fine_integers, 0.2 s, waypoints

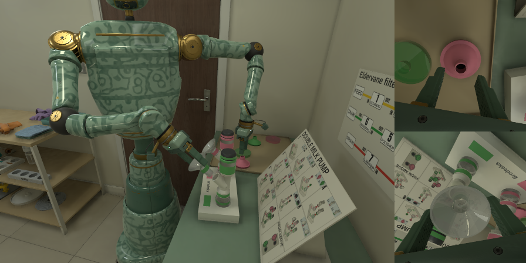R 422 169 999, 24 67 -70, -83 -23 -50, 79. L 206 466 890, 0 -1 -100, 70 -72 1, 46. Base. Camera 976 12 1366, -88 25 -40, 27 96 0
42201,16912,99882,-19914,12684,2145,7863,20551,46569,88955,28999,11792,-13,4595,0,0,0

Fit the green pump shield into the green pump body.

42197,16903,99869,-19910,12679,2148,7272,20531,46663,88644,29018,12120,-252,4595,1,-6,-1
